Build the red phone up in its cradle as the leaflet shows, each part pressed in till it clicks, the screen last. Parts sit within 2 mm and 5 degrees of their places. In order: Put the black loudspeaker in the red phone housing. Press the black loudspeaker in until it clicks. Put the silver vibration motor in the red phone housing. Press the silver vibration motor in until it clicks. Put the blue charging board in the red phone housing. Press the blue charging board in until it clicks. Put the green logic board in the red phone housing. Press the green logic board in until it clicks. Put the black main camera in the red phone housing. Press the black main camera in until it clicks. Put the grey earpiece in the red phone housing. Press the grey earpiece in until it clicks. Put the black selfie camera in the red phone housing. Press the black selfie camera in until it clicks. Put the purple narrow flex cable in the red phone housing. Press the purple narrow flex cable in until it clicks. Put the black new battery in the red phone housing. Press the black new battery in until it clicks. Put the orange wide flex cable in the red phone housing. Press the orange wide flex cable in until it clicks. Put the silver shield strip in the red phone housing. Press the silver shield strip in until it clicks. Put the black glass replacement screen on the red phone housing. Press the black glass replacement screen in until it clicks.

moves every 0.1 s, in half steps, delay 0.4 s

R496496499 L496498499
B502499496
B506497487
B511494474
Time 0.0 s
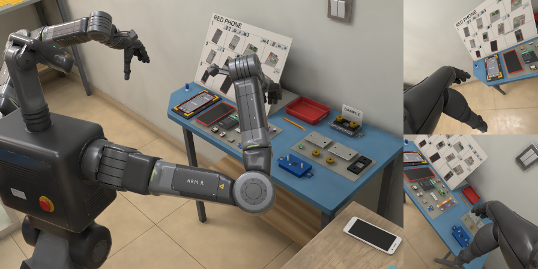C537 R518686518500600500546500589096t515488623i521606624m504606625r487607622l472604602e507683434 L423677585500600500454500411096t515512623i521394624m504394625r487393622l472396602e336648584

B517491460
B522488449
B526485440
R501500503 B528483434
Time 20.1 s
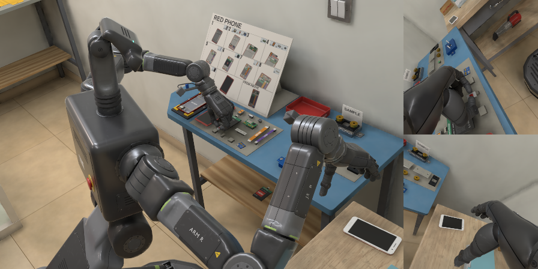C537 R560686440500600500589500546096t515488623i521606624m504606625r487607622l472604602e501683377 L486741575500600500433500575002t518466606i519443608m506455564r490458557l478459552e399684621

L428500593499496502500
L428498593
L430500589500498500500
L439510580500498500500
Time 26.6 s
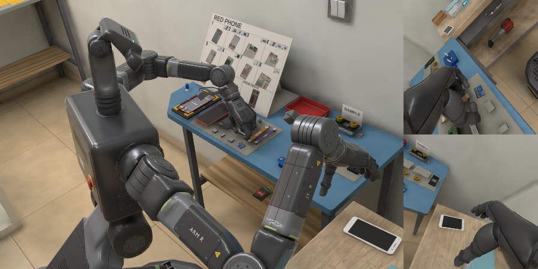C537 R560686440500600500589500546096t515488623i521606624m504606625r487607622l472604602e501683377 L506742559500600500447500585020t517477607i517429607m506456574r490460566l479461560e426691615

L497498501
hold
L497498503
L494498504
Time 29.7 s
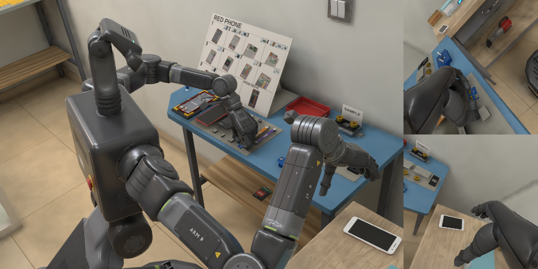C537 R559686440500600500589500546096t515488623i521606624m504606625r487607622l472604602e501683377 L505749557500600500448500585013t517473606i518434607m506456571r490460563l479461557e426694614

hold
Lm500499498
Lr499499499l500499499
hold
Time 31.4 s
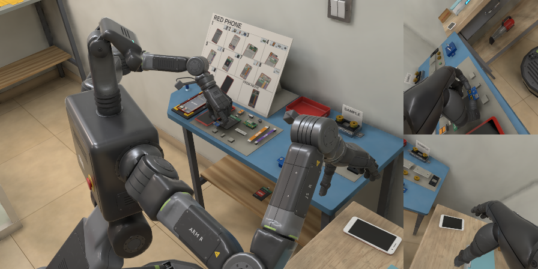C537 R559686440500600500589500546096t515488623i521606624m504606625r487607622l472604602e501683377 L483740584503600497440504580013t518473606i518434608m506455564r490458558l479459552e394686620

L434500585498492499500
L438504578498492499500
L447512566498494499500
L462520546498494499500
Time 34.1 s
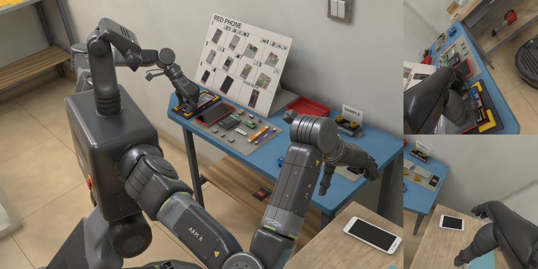C537 R559686441500600500589500546096t515488623i521606624m504606625r487607622l472604602e501683377 L457746615506600495432508573014t518473606i518433608m506455564r490458558l479459552e370679616

L501498498t499502500i499497500m500500506l500501504
L504488495t499507501i499492500r500500502l500500503
L506478489498500499500t498513506i498488506r500500502
L514476478t498511508i498488508m500500501l501500502
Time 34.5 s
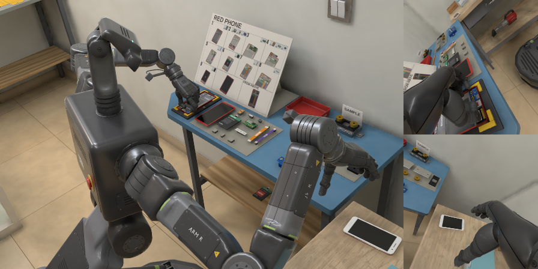C537 R559686441500600500589500546096t515488623i521606624m504606625r487607622l472604602e501683377 L457746615506600495432508573017t517476606i517430608m506456570r490459561l479461555e370679616

L521482465t499507506r500500502
L524490464499500497500t499503503r500500502
L518498474t499502502r500500502
L507506486t500501501
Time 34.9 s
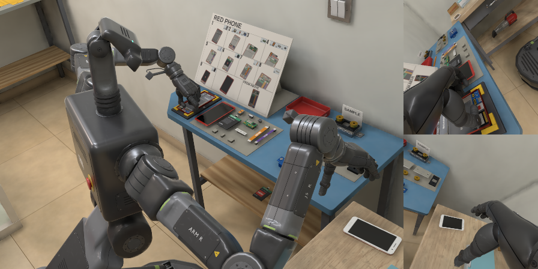C537 R559686441500600500589500546096t515488623i521606624m504606625r487607622l472604602e501683377 L458743613506600494432509573035t515487612i515418613m506456574r490459563l479461559e370678616

L502514494r500501501
L496524499r500501501
L495530502
L494530500
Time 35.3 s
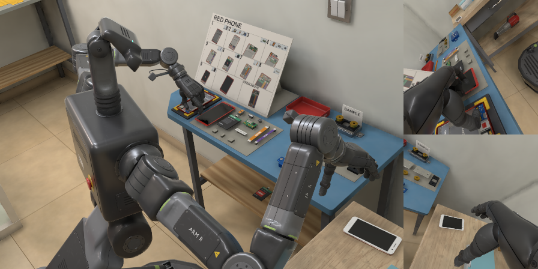C537 R559686440500600500589500546096t515488623i521606624m504606625r487607622l472604602e501683377 L462742608507600494432510573040t514490615i515415616m506456574r490459565l479461560e371679617

Lt501502502
Lt502504503
hold
Lt503505504
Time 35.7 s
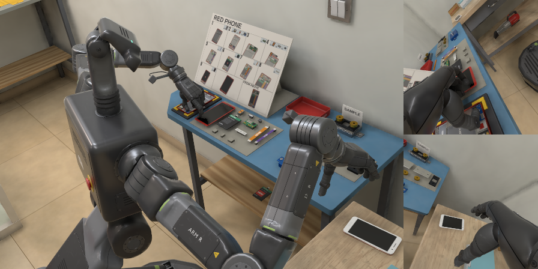C537 R559686440500600500589500546096t515488623i521606624m504606625r487607622l472604602e501683377 L462744608507600495432509573037t513488613i515415616m506456574r490460566l479461560e371679617

L498518499t503495495i501506492
L498506499t504489494i502512492
L503490497494492500500i502512493
L513466494496476499500t500495499i500505500m500500499r500500499l500500499
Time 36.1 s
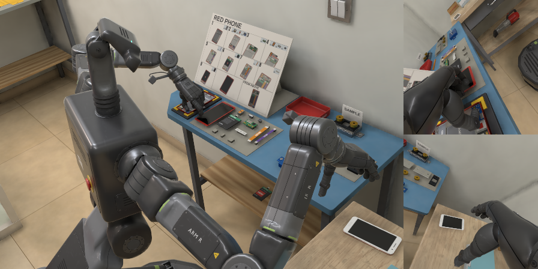C537 R559686440500600500589500546096t515488623i521606624m504606625r487607622l472604602e501683377 L462744608507600496432508573038t513489613i515415616m506456574r490460566l479461560e371679617

L523462489500464500500t501484494i503515494m500500497r500500497l500500498
L535474481500462500500t500501499i500501500m500500501r500500501l500500501
L547488476502460501500t500501499i500502499m500500501r500500501l500500501
L551496476501460503500t500506501i499493502m500500502
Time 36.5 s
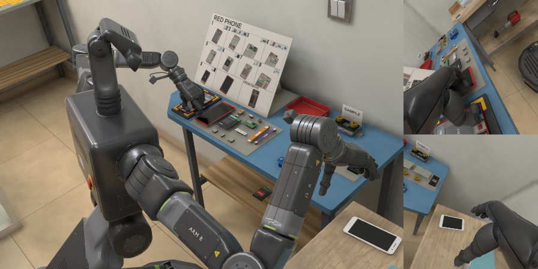C537 R559686441500600500589500546096t515488623i521606624m504606625r487607622l472604602e501683377 L462744607506600494429509570022t517479608i517427608m506456574r490460566l479461560e371679617

L551498476501460503500e524506509
L550498473499460502500
L550498473502460501500
L550500473501458503500
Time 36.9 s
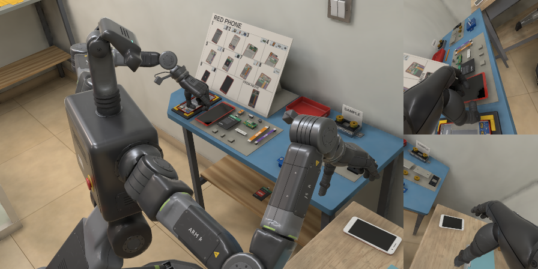C537 R559686440500600500589500546096t515488623i521606624m504606625r487607622l472604602e501683377 L470739604507600497413507549017t516477606i517432607m506456574r490460566l479461560e371678616

L551498476501458503500
L551498476499460502500
L551498476500460500500
L551498476500458500500
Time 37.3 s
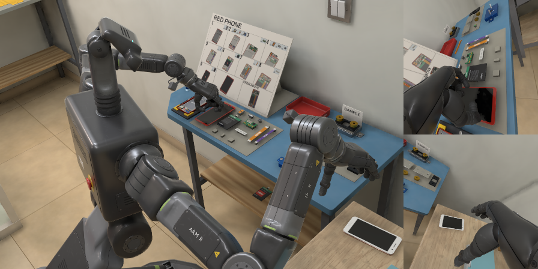C537 R559686440500600500589500546096t515488623i521606624m504606625r487607622l472604602e501683377 L481740598505600499402505520019t517477606i517429607m506456574r490460566l479461560e379681619

L551498476499458502500
L551498476499458502500
L551500476501458503500e586520492
L549502475501460503500
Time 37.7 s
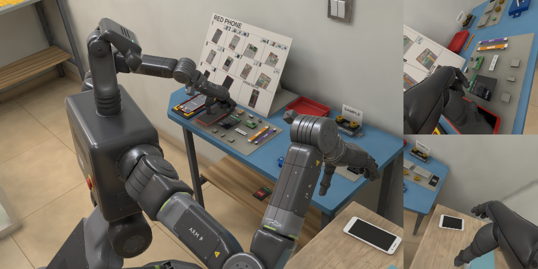C537 R559686440500600500589500546096t515488623i521606624m504606625r487607622l472604602e501683377 L491739594504600500400504492019t517477606i517429607m506456574r490460566l479461560e392686620

L549504477499460502500
L546506478499460502500
L541508481499460502500
L531506484499460502500
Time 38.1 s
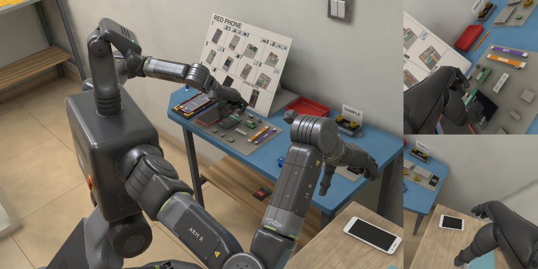C537 R559686440500600500589500546096t515488623i521606624m504606625r487607622l472604602e501683377 L500740590502600501405502467020t517477606i517429607m506456574r490460566l479461560e404690620

L521504488499468502500
hold
hold
hold
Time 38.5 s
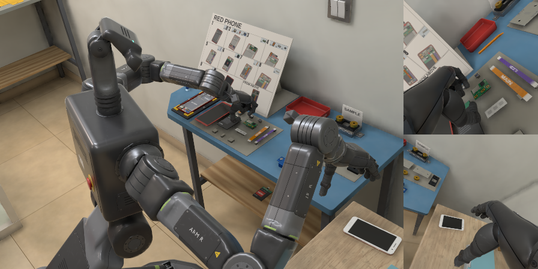C537 R560686440500600500589500546096t515488623i521606624m504606625r487607622l472604602e501683377 L510741585500600500420500440020t517477606i517429607m506456574r490460566l479461560e424696614

hold
hold
hold
L496500501
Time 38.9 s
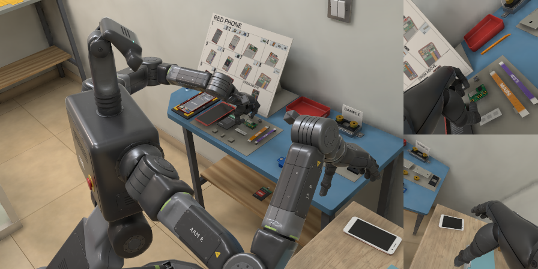C537 R559686440500600500589500546096t515488623i521606624m504606625r487607622l472604602e501683377 L512742585500600500425500434020t517477606i517429607m506456574r490460566l479461560e427696613

hold
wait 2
L506510502498496499500
L510520501
L508524501501496498500
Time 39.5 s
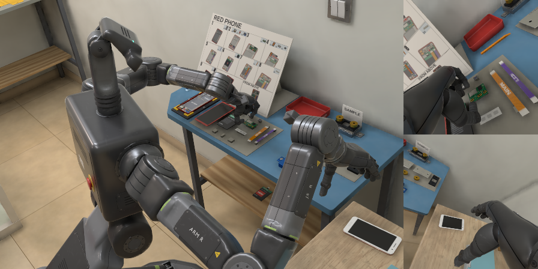C537 R560686440500600500589500546096t515488623i521606624m504606625r487607622l472604602e501683377 L511742585500600500424500434020t517477606i517429607m506456574r490460566l479461560e427697613

L503518503
L497512501
L497506501
hold
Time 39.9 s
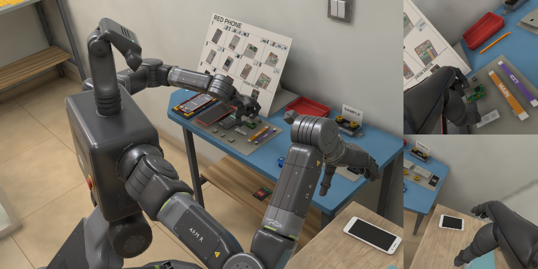C537 R560686440500600500589500546096t515488623i521606624m504606625r487607622l472604602e501683377 L513745585500600500426500433020t517477606i517429607m506456574r490460566l479461560e428698612

hold
Lt500498500i500503500
Lt500495500i500505500
hold
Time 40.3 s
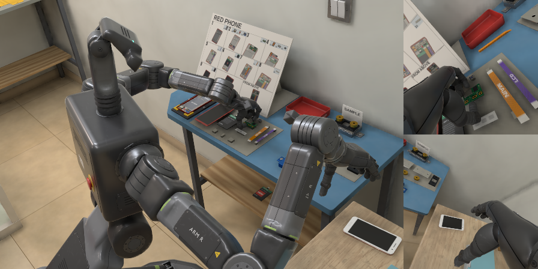C537 R559686440500600500589500546096t515488623i521606624m504606625r487607622l472604602e501683377 L513747585500600500426501433020t517477606i517429607m506456574r490460566l479461560e428699612

Li501505500
Li501505500
Lt500503500i500501500
Lt500500499i500502499m500500499r500500499l500500499
Lt501498499m500500497r500500497l501500497
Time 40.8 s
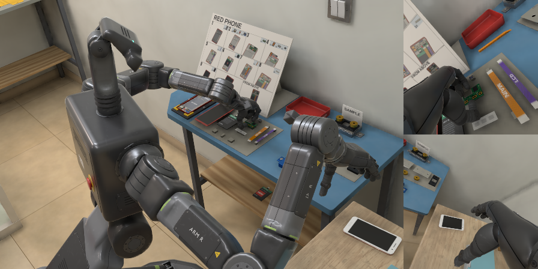C537 R559686440500600500589500546096t515488623i521606624m504606625r487607622l472604602e501683377 L513747585500600500426501433013t517473606i517433608m506456574r490460566l479461560e428699612

Lt501496499i501504499
L497492501m500500497r500500497
L497484501t500497499i501505498m500500497r500500497l501500497
L497474501m500500497e504482506
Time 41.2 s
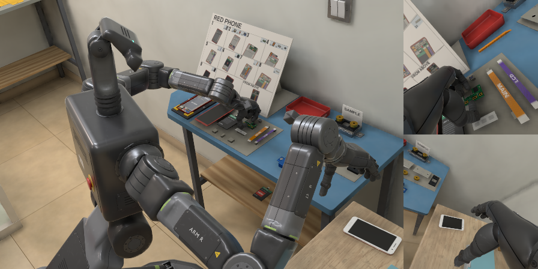C537 R560686440500600500589500546096t515488623i521606624m504606625r487607622l472604602e501683377 L513747585500600500426501433013t517474606i518435607m506456573r490460565l479461559e428699612

L498468499m500500497r500500497e504480506
L498476499m500500497l500499498
L497488501
Lm500500497r500499498
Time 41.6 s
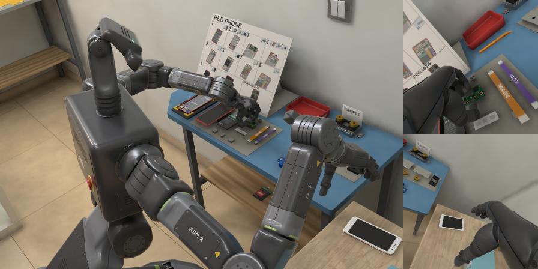C537 R560686440500600500589500546096t515488623i521606624m504606625r487607622l472604602e501683377 L513745585501600500426501433013t518473607i518435608m506456569r490460561l479461555e428698612

hold
Lt499497498m500499498l500499499
L493496508r499499499
L482492521
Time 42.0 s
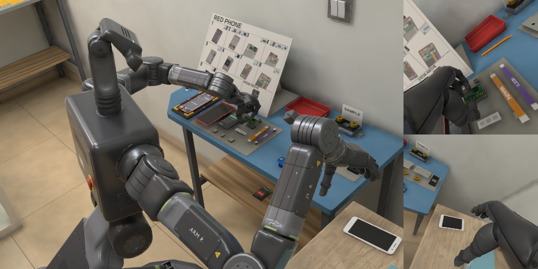C537 R559686440500600500589500546096t515488623i521606624m504606625r487607622l472604602e501683377 L513742585500600500426501433013t518473607i518435608m506456565r491460559l479460553e428696612

L466488541
L453488560
L442490573501500498500
L437496581
L433498586501500498500
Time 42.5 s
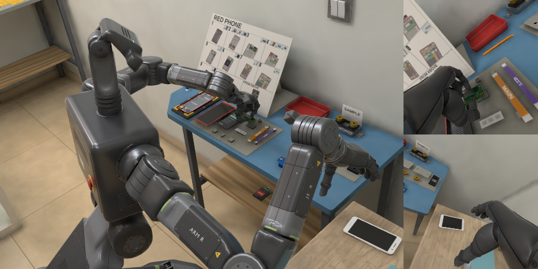C537 R560686440500600500589500546096t515488623i521606624m504606625r487607622l472604602e501683377 L511741587500600500426501432013t517473607i518435608m506455564r490459558l479459552e424695614

L432498588e403468516
L433498586e405466510
L434498585501498498500e411468504
L434500585e413470499
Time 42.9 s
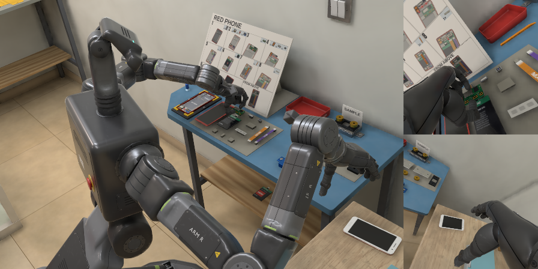C537 R559686440500600500589500546096t515488623i521606624m504606625r487607622l472604602e501683377 L500740602501600501426502433013t517473607i518435608m506455564r490459558l479459552e406692619

L435498585503500499500
L439502582
L448514568501500498500
L462522548
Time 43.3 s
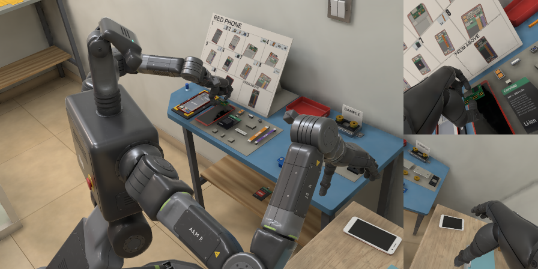C537 R559686440500600500589500546096t515488623i521606624m504606625r487607622l472604602e501683377 L487740619502600501427502432013t517473607i518435608m506455564r490459558l479459552e388685620

L478526526503500499500
L492520510
L497510501
L500502500
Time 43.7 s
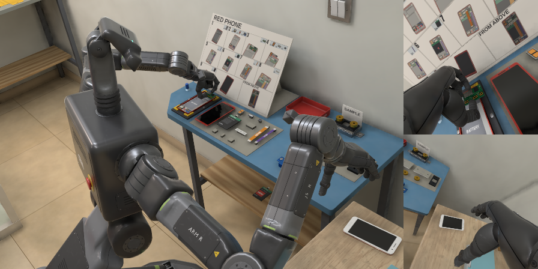C537 R559686441500600500589500546096t515488623i521606624m504606625r487607622l472604602e501683377 L475742634503600502427504432013t517473607i518435608m506455564r490459558l479459552e376681618

hold
hold
hold
hold
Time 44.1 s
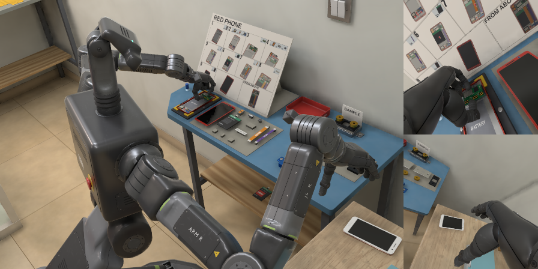C537 R559686441500600500589500546096t515488623i521606624m504606625r487607622l472604602e501683377 L473745636503600503426505432013t517473607i518435608m506455564r490459558l479459552e376681618

L503498499
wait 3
L500500500497498503500
L500502500494498506500i500503499r500499500
L500502500494498506500t500499500i500501500
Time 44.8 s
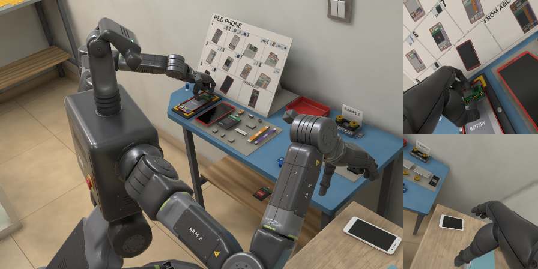C537 R559686441500600500589500546096t515488623i521606624m504606625r487607622l472604602e501683377 L474745636503600503426505432013t517473607i518435608m506455564r490459558l479459552e376682618

Lt500501500i500499500r500501500
Lt500502500i500499500r500501500
Lt500503500i500498500
Li500496500m500501504r500500502l500501502
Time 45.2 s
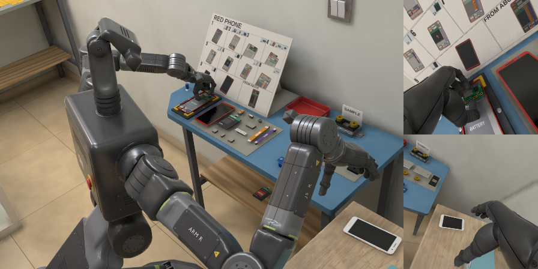C537 R559686441500600500589500546096t515488623i521606624m504606625r487607622l472604602e501683377 L474746636501600501427501432013t517473607i518434608m506455564r490458558l479459552e377682618

Lm500501507l501502503
Li499498500m500501507r500499504l500501505
L501498498t500502500i499498500m500500506r500500504l500501504
L498488495t498507500i498493499r500500504l500500504
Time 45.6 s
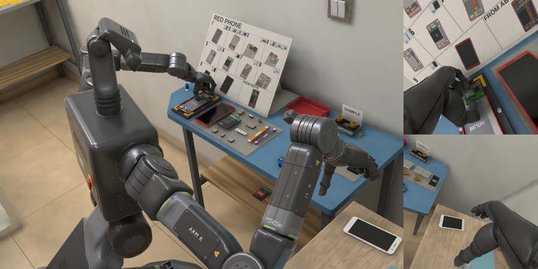C537 R559686441500600500589500546096t515488623i521606624m504606625r487607622l472604602e501683377 L473746636500600500427500431017t517476607i518432608m506456565r490459558l479459553e377682618

L491478490t497513506i498488506r500500502l500500502
L480478480499500502500t498513508i498488508m500500501r500500502
L471484468i499492507r500500502
L473492469497500501500t500503504l501500501
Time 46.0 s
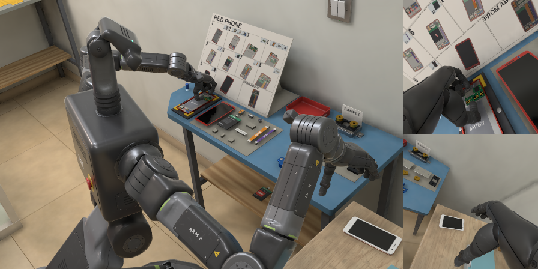C537 R559686441500600500589500546096t515488623i521606624m504606625r487607622l472604602e501683377 L474746635500600500427500431019t517477607i517429608m506457572r490459562l478461557e378682618

L478498477t499500502r500501501
L488508487t500500501
L495516496
L500528500
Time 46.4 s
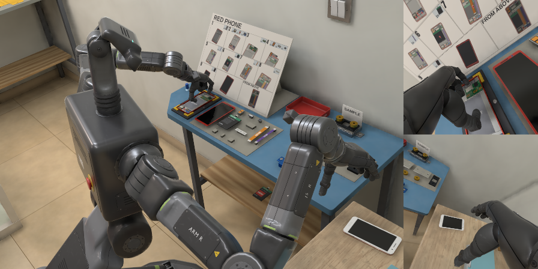C537 R559686440500600500589500546096t515488623i521606624m504606625r487607622l472604602e501683377 L469742630499600499427499431040t515491615i515416616m506456574r490459565l478461559e373680617

L500536500
L498534499
L496530499
Li501497502
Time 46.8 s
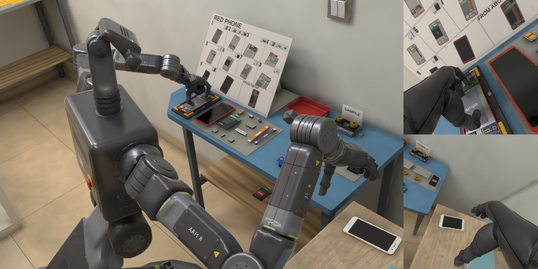C537 R559686440500600500589500546096t515488623i521606624m504606625r487607622l472604602e501683377 L468744629500600499427499431039t515491616i515417615m506456574r490460566l479461560e372679617

Li501496503
Lt501500501
L498524499t501494492i501504494
L496516499t502488491i502510493
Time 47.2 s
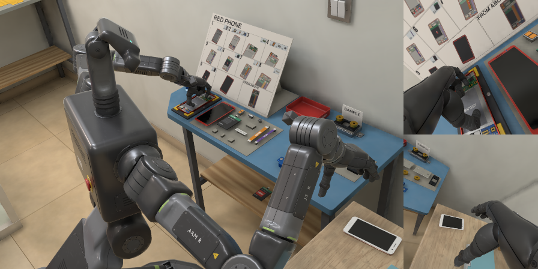C537 R559686440500600500589500546096t515488623i521606624m504606625r487607622l472604602e501683377 L468745629501600500427501431038t514490615i515418614m506456574r490460566l479461560e372680617

L498500499496508505500t502488492i502511494
L501474498499524504500t501490497i501511498
L508460494500534500500t501490500
L517464489500538500500t501493500i501505500
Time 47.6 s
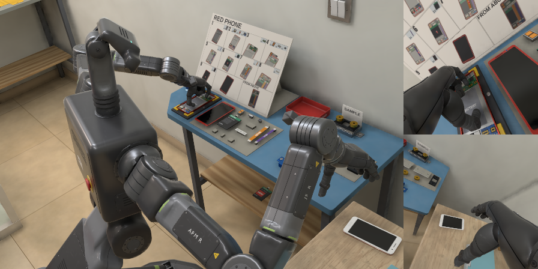C537 R559686440500600500589500546096t515488623i521606624m504606625r487607622l472604602e501683377 L468746629500600500427500431031t516485609i516421609m506456574r490460566l479461560e373680617

L528476482500540500500t500499500i500502500
L535488479500540500500t500496497i502511496m500500498r500499498l500500498
L536496477500538500500t500502500i500502500m500500501r500499500l500500499
L539498476500538500500t500500499i500502500m500500501
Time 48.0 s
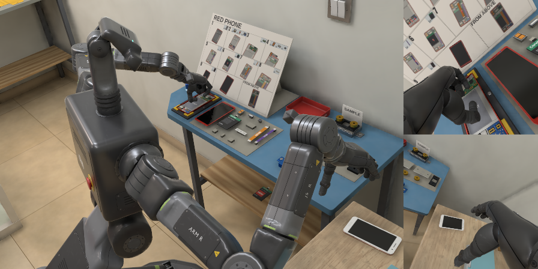C537 R559686440500600500589500546096t515488623i521606624m504606625r487607622l472604602e501683377 L469741628499600499415499447013t517473607i517432607m506456574r490460566l479461560e371678617

L537498475499538497500t501490497i501507498m500500499r500500499l500500499
L539498476499540497500t500499501i499498501m500500501r500501501l500500501
L536498477500538500500i499497501m500500501e538508507
L539498476500538500500r500500501e540504508
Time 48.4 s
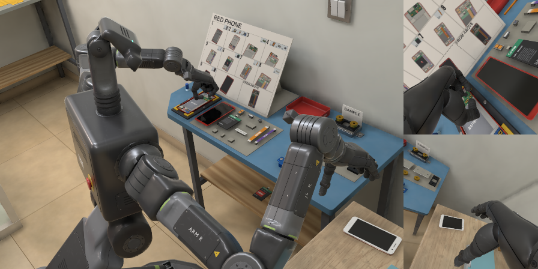C537 R559686441500600500589500546096t515488623i521606624m504606625r487607622l472604602e501683377 L476739623498600500404498471010t517472606i518437607m506457574r490459565l479461559e376681618

L537498475500538500500e540510506
L537500475501540498500e541516504
L536500477501540498500e544516503
L536500477500540500500
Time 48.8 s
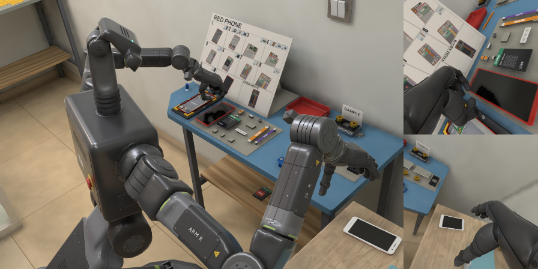C537 R559686441500600500589500546096t515488623i521606624m504606625r487607622l472604602e501683377 L484739618499600500400499498009t517470606i518436607m507457575r490460566l479461560e383682620

L539498476500538500500
L539498476500538500500
L537500475498538499500
L536502477498538499500
